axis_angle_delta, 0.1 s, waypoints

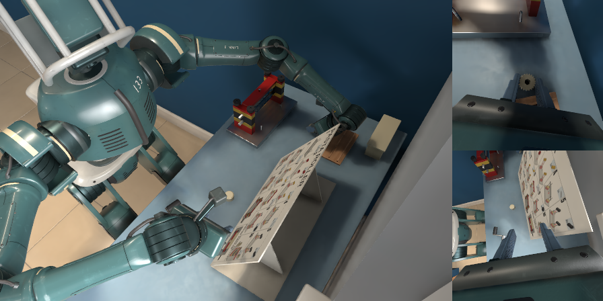R 458 -90 278, -7 57 -82, 100 5 -5, 50. L 434 480 19, -59 23 -77, 36 93 1, 30. Base. Camera 695 -306 950, -39 46 -80, 81 58 -7

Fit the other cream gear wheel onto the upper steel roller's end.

right rotation: 0.33 0.80 -0.50 0.5
left position: -0.1 -0.1 0.4; rotation: -0.76 0.14 -0.64 0.7; gripper: 2.0
base: 0.0 0.0 0.0
